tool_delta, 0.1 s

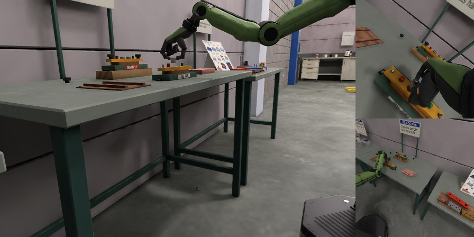R -19 10 1044, -5 100 -3, -95 -4 30, 12, tips 17 28 106, 17 65 108, 6 45 62, -10 43 56. Base. Camera 944, -1 24 97, 100 2 0

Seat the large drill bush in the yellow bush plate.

R500500502500499500488t500504498i501493496m500499501r500499501 B500500500
